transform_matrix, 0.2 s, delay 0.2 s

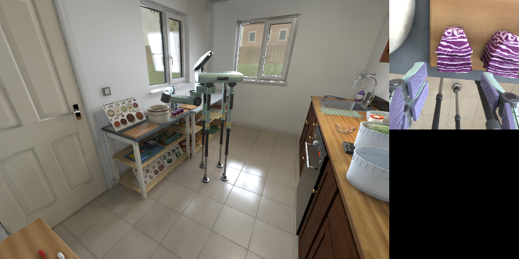R 467 -172 888, -9 5 -100, -49 -87 0, 67. Base. Camera 383 1782 1467, -7 -91 -41, -100 8 -1
matrix: 0.866 -0.493 -0.087 0.467 -0.491 -0.870 0.046 -0.172 -0.098 0.003 -0.995 0.888; gripper: 0.067
base: 0.000 0.000 0.000

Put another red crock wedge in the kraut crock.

matrix: 0.866 -0.493 -0.084 0.476 -0.491 -0.870 0.044 -0.177 -0.095 0.004 -0.995 0.843; gripper: 0.068
